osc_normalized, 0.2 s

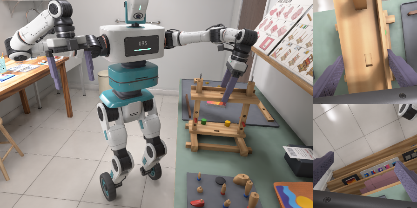R 314 -394 1078, 14 3 -99, -26 97 0, 128. L 564 177 995, -13 -16 -98, -77 64 0, 85. Base. Camera 1146 -577 1379, -75 50 -44, 55 84 3

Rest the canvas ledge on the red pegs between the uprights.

[0.000, 0.000, 0.000, 0.000, 0.000, 0.000, -1.00, -0.001, 0.000, -0.260, 0.000, 0.000, 0.000, -0.17, 0.000, 0.000, 0.000]
